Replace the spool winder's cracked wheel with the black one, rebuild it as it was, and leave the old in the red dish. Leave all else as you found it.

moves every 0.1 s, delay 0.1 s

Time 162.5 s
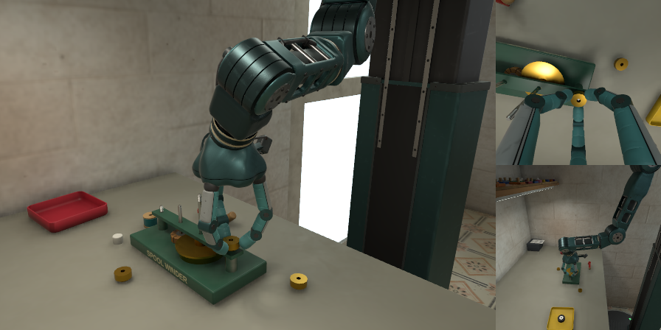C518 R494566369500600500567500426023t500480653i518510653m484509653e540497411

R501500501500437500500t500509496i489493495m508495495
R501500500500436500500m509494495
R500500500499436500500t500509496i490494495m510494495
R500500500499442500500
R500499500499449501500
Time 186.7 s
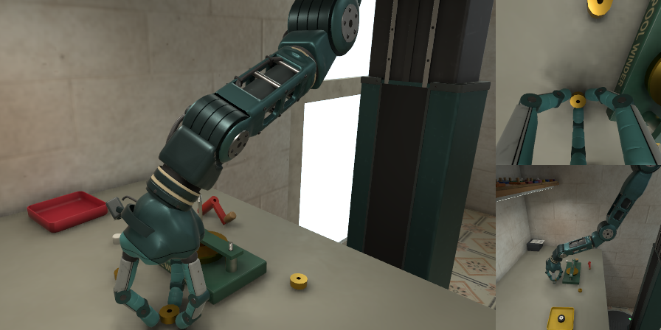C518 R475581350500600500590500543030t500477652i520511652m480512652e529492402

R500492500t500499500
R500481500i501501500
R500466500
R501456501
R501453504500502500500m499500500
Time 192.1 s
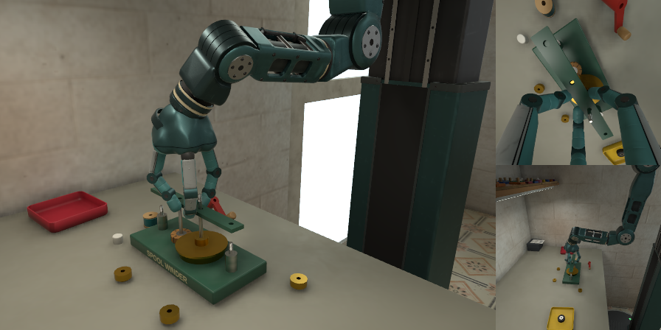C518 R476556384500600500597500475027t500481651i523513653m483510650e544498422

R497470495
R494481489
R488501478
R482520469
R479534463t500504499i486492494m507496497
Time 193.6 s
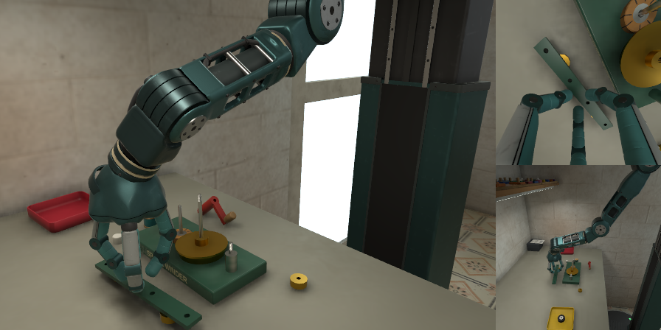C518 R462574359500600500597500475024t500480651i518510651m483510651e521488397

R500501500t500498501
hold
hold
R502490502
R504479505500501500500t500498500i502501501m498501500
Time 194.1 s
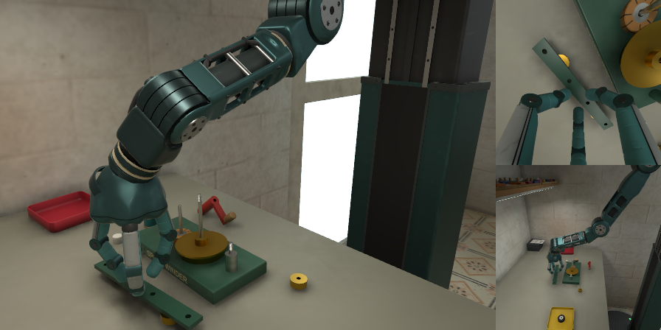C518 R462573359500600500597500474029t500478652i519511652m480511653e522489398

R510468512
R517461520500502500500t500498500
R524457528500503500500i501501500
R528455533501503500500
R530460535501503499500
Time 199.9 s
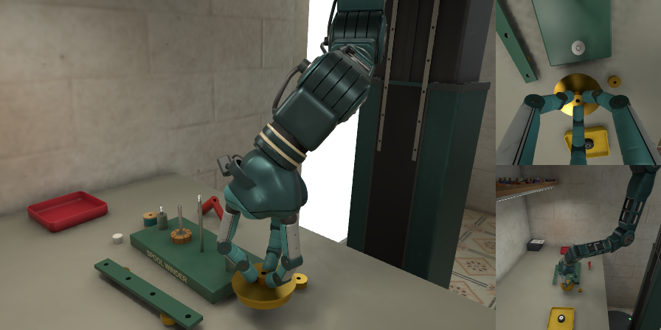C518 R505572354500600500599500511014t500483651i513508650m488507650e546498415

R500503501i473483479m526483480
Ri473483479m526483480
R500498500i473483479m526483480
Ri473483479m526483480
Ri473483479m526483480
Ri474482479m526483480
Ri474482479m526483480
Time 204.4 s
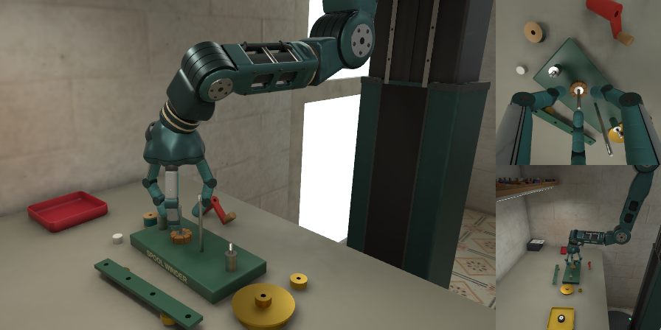C518 R471567392500600500588500452046t500468652i527515652m473516652e540498420

hold
R500508500
R500517500
R500521500
R500519500
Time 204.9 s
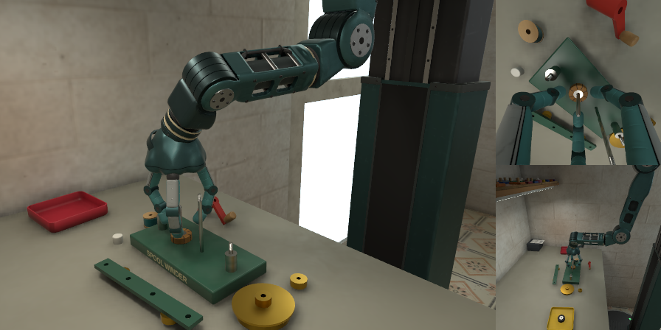C518 R471572392500600500588500452046t500468652i527515652m473516652e539498419

R500512500
R500505500
hold
Rt500502500i498499500m502499500
Rt500508500i494496500m507496500
Rt500501500i499499500m502499500
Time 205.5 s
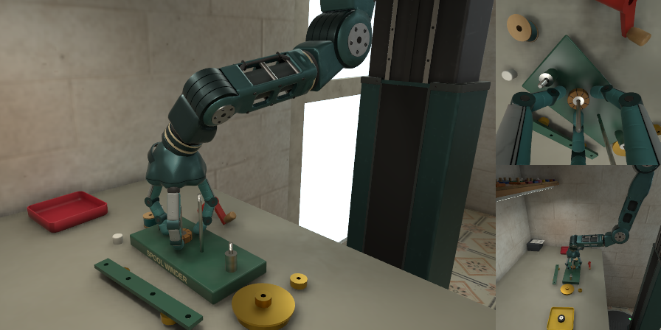C518 R471575392500600500588500452039t500473652i524514652m476514652e539498419

Rt500504499i494497498m506496498
Rt500503500i498499500m503498500
Ri497498501
Rt500503501i502501501m498501501
Rt500502499i497498498m504498498
Rt500505497i491495495m510495495
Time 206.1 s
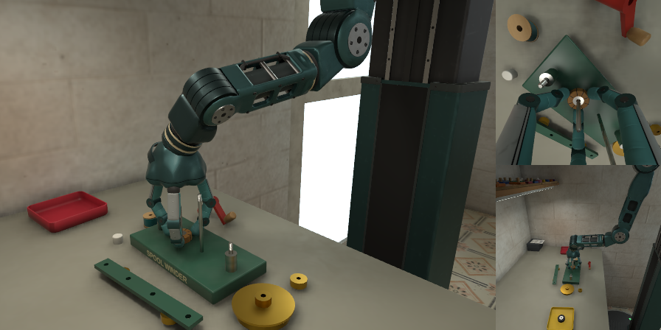C518 R471575392500600500588500452034t500476653i522513652m478513652e539498419

Rt500508496i486492494m515492493
Ri488493495m513493494
Rt500508497
hold
hold
R500491500i489494495
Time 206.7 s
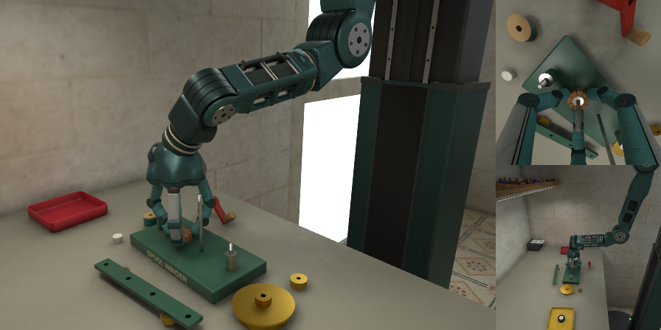C518 R471575392500600500588500452031t500476652i520512651m480512651e539498419

R500480500
R500470500
R500465500
R500462500
R499462501500501500500
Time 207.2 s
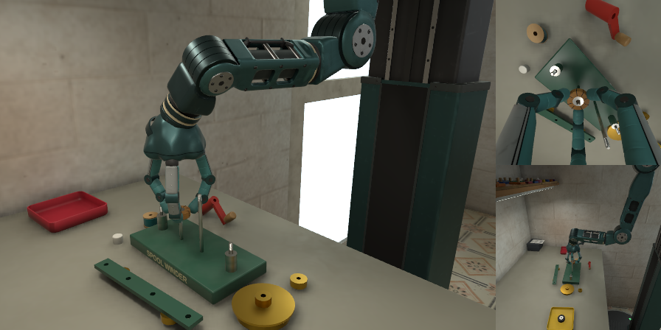C518 R471560392500600500588500452031t500476652i520512651m480512651e541498420

R495464504500502500500
R489466508500503499500
R478468516500505499500
R469470524501508500500
R460472530501510500500
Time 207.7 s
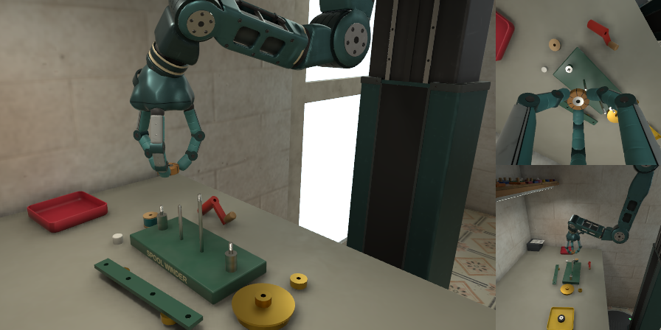C518 R463543398500600500584500446031t500476652i520512651m480512651e535497419

R456473534500511500500
R453474536500512500500
R453474537500512500500
R453474536501512500500
R453475536501512500500
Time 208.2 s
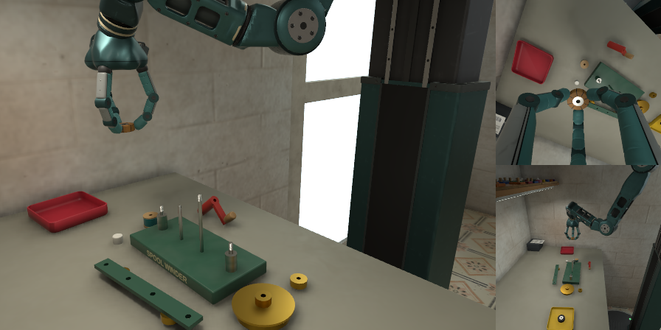C518 R440530416501600499571499430031t500476652i520512651m480512651e514490418

R455481534501512501500
R461489530500510501500
R474501521500507501500
R486510511500504501500
R495510504
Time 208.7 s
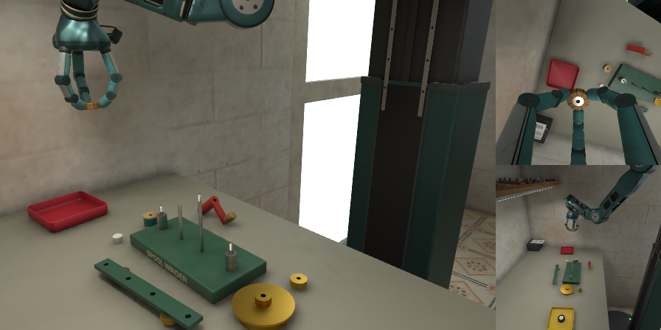C518 R423527429500600499559499420031t500476652i520512651m480512651e498481421

hold
R500500499501500500500
hold
hold
hold
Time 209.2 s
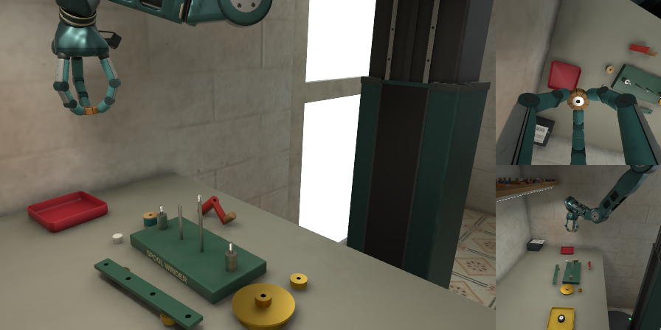C518 R423528429500600500559500419031t500476652i520512651m480512651e498481421

R501503500e501504500
R501509500e501510500
R500517500e500517500
R500523500e500522500
R499528500e501524500
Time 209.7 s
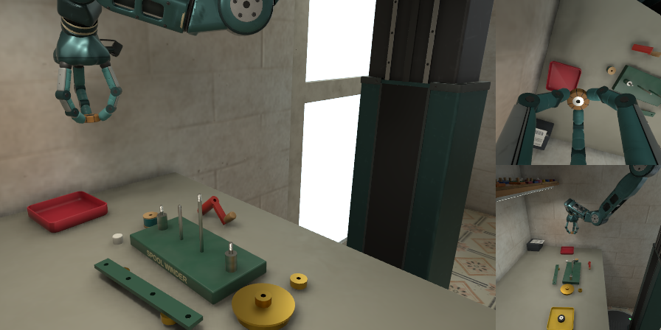C518 R423535429500600500559500419031t500476652i520512651m480512651e498487421

R500527500e501524500
R500525500e501523500
R500522500e501522500
R500521500e500522500
R500521500e500523500
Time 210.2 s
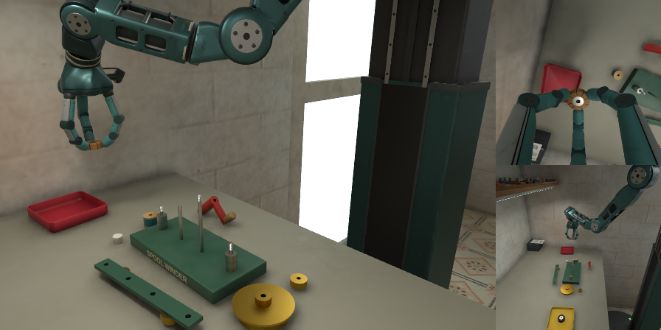C518 R423548429500600500559500420031t500476652i520512651m480512651e498498421

R500522500e500523500
R500522500e501523500
R500522500e501523500
R500522500e500523500
R500520500e500523500
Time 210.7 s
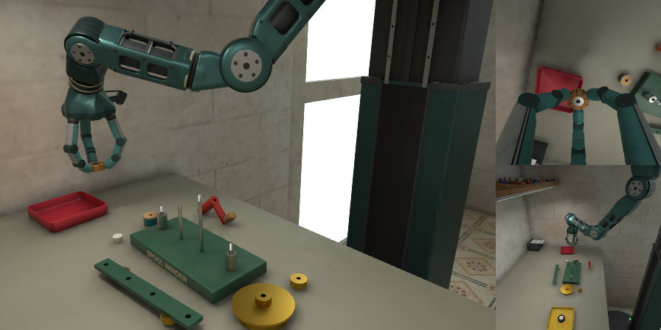C518 R423560429500600500559500419031t500476652i520512651m480512651e498510421

R500515500e500521500
Ri488495495m512494495
R500502500i488495495m512494495
Ri488495495m512494495
Ri488495495m512494495
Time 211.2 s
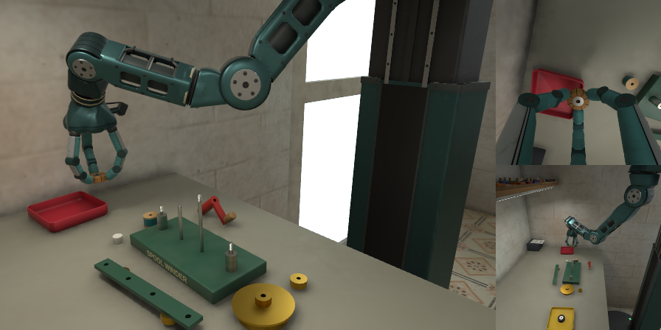C518 R423562429500600500559500419031t500476652i520512651m480512651e498515421

Ri488495495m512494495
Ri488495495m512494495
R496498500i488495495m512494495
R491494500500499500500i488495495m512494495
R479499500500497500500i488495495m512494495
R468510500500496500500i488495495m512494495
R469519500500496500500i488495495m512494495
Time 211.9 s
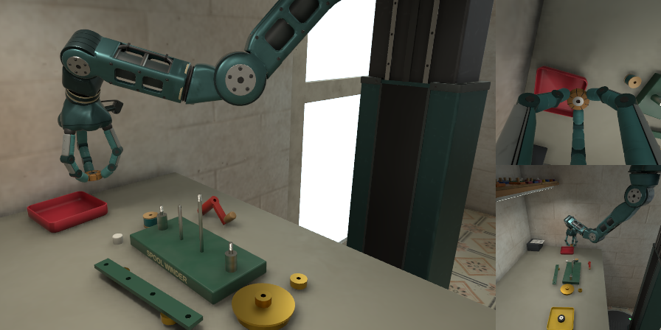C518 R417562429500600500561500421031t500476652i520512651m480512651e491510421

R479521501500497501500i488495495m512494495
R490515501i488495495m512494495
R497506500i488495495m512494495
Ri488495495m512494495
Ri488495495m512494495
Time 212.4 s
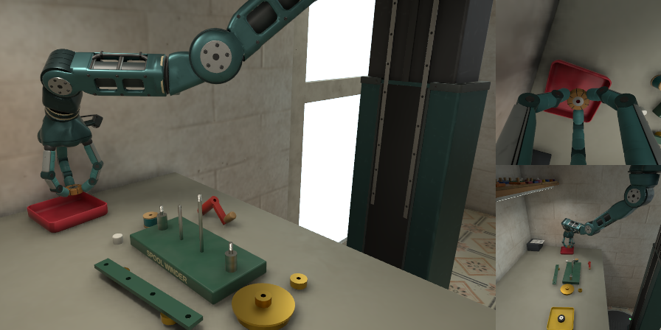C518 R409569429500600500564500423031t500476652i520512651m480512651e486504421

Ri488495495m512494495
Ri488495495m512494495
Ri488495495m512494495
Ri488495495m512494495
Ri488495495m512494495
R500505499i488495495m512494495
R500513497i488495495m512494495
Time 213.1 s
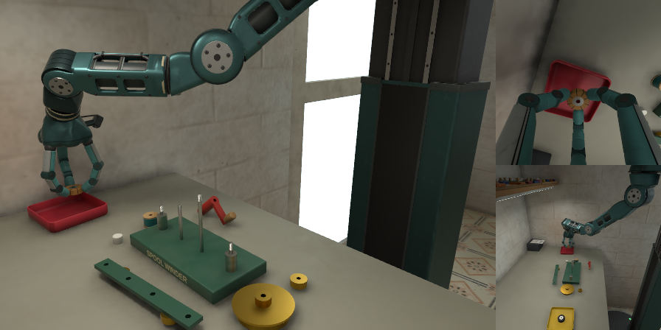C518 R409569429500600500564500423031t500476652i520512651m480512651e486504421

R500520495i488495495m512494495
R499523494i488495495m512494495
R499520495i488495495m512494495
R500514497i489496496m511495496
R500508499t500503498i495498498m505498498
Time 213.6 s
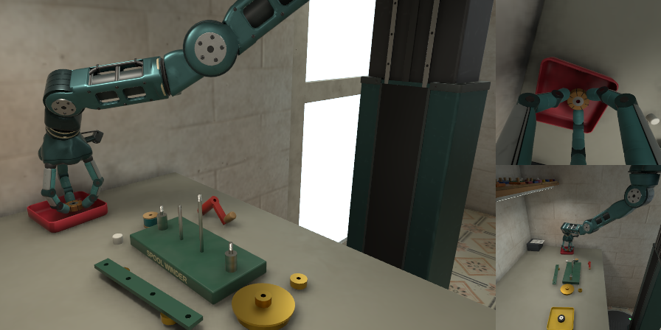C518 R409579427500600500564500423031t500476652i520512651m480512651e482500419

Rt500499500i501500500m499500500
hold
Rt500498500i501501500m499501500
Rt500498500i502501500m498501500
Rt500498500
hold
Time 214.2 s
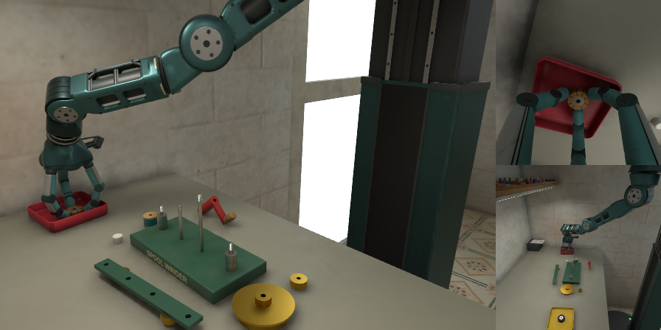C518 R409580427500600500564500423038t500472652i523514651m477514652e482499419

Rt500498500i502501500m498501500
Rt500498501i502501501
R500494500i502501501m498501501
R500484500t500498501i502501501m497501501
R507477493500498500500t500498500i502501500
R515474483499495499500
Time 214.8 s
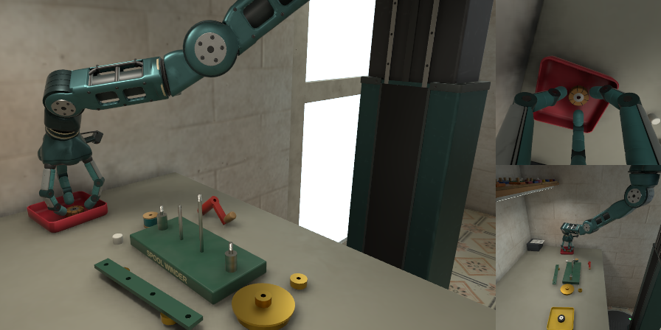C518 R410574425500600500565500424045t500469653i526515652m474515653e486504419

R526477472500491499500
R534482462500488500500
R542489454500487500500
R544492451500486499500
R545493450500485499500
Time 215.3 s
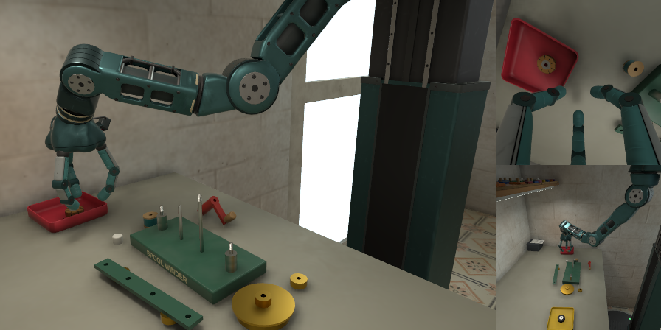C518 R427566407499600500578501438046t500469652i527515652m473515653e504519413

R544494451500485499500
R544494451500485499500
R543494451500486499500
R544494451499486499500
R544494451499486499500
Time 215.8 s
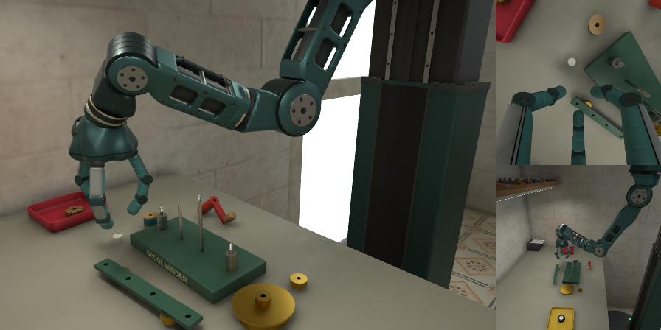C518 R452562379500600500593500462046t500469652i527515652m473515653e519525407

R543497452499486499500
R540503454500486500500
R533510463500489500500
R521515476499493499500
R510515489499497499500
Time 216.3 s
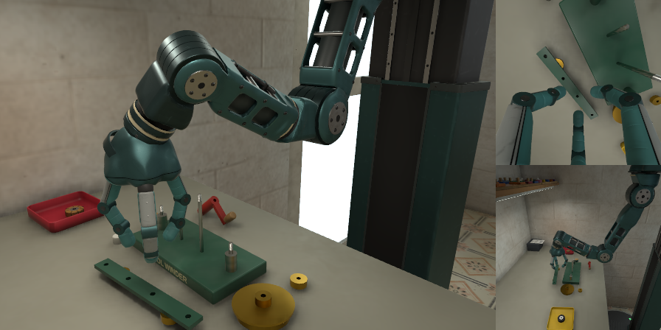C518 R468566361500600500598500480046t500469652i527515652m473515653e528527404

R503509497
R500503500
hold
hold
R500498500
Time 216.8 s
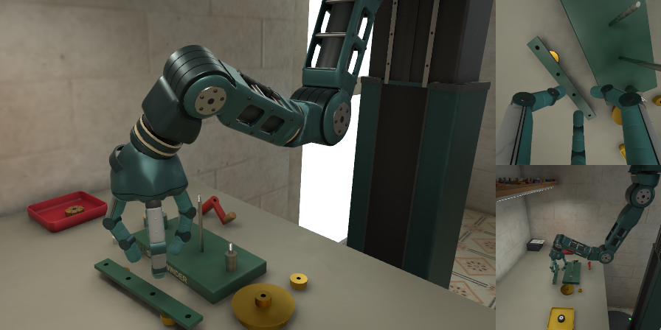C518 R469568361500600500598500480046t500469652i527515652m473515653e529528404

R500494500e500495499
R499487500e500487499
R499480500e500480500
R500475500e499477499
R501472500e499477499
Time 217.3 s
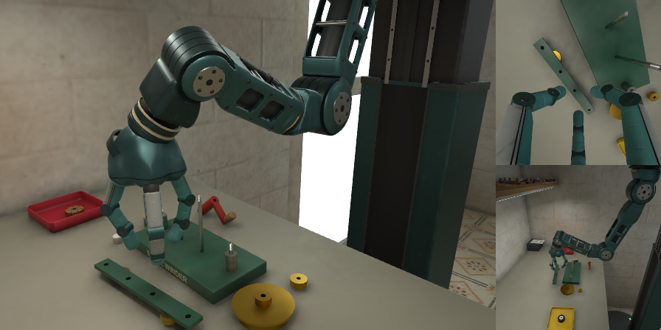C518 R468560361500600500598500480046t500469652i527515652m473515653e529521404

R500474500e499478499
R500478500e500479499
R500481500e500479500
R500480500e500479500
R500479500e500479500
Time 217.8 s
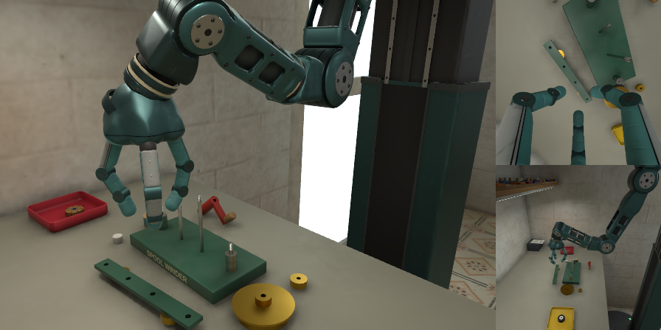C518 R468548361500600500598500480046t500469652i527515652m473515653e529510404

R500479500e500479500
R500479500e500479500
R500480500e500479500
R500479500e500479500
R500480500e500479500
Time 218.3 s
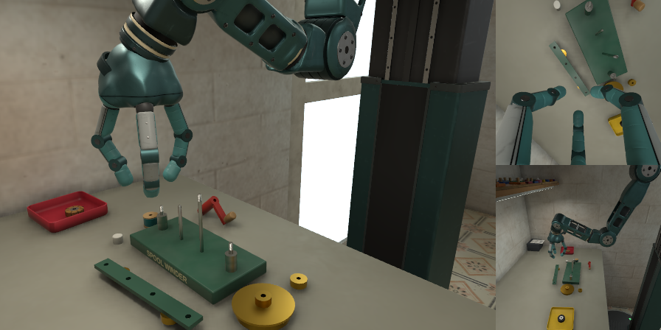C518 R468536361500600500598500480046t500469652i527515652m473515653e529499404

R500484500e501479501
R500491500e501484501
hold
hold
hold
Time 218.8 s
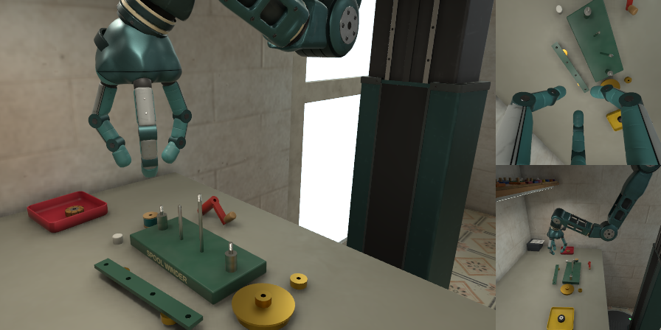C518 R468533361500600500598500480046t500469652i527515652m473515653e529493404

hold
hold
R504492498500498500500
R509487495500497500500
R522493487500493500500
R534504480500489500500
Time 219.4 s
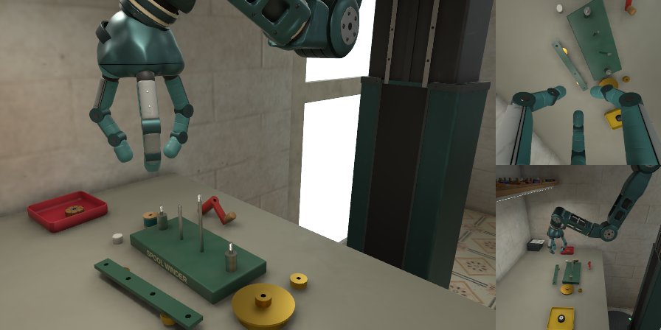C518 R472530358500600500599500485046t500469652i527515652m473515653e530493403

R544515474500486500500
R549523472500485500500
R551527472500484500500
R550527471500484499500
R549527471500484499500
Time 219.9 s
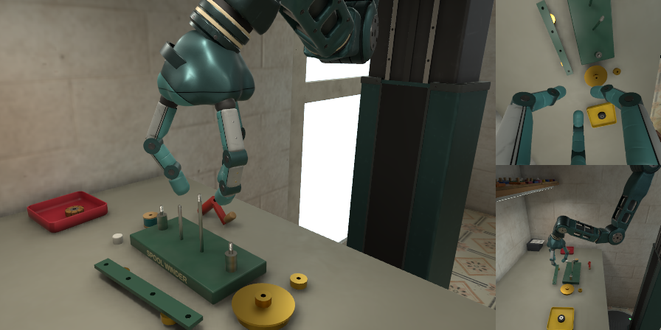C518 R494539346499600500600500509046t500469652i527515652m473515653e541496405

R549527471499484499500
R550528471499484500500
R550528471499484500500
R550527471500484499500
R548528472500484499500
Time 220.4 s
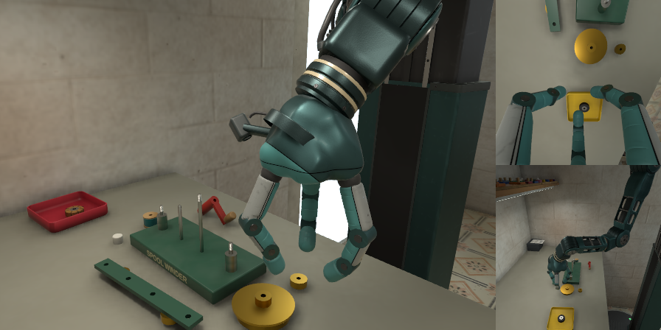C518 R520554331500600500593500537046t500469652i527515652m473515653e547495402

R544531474499486499500
R537533478499488500500
R524529485499492500500
R512523493
R504513498499499499500
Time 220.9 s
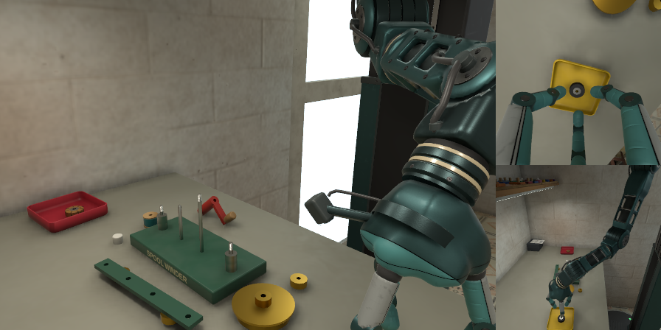C518 R538570320500600501583500555046t500469652i527515652m473515653e551492392

hold
hold
R499500501
hold
hold
